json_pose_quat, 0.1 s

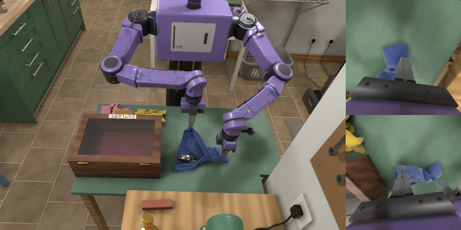R 453 -5 126, 17 0 -98, 0 100 0, 2. L 564 136 64, 0 -1 -100, 100 -1 0, 0. Base. Camera 1150 -117 931, -68 3 -73, 0 100 4
{"right": {"position": [0.453, -0.005, 0.126], "rotation": [0.088, 0.001, 0.996, -0.001], "gripper": 0.002}, "left": {"position": [0.564, 0.136, 0.064], "rotation": [0.002, 0.710, 0.704, -0.003], "gripper": 0.000}, "base": [0.000, 0.000, 0.000]}

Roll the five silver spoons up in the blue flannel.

{"right": {"position": [0.440, -0.007, 0.113], "rotation": [0.087, 0.001, 0.996, -0.001], "gripper": 0.000}, "left": {"position": [0.560, 0.136, 0.056], "rotation": [0.001, 0.710, 0.704, -0.003]}, "base": [0.000, 0.000, 0.001]}
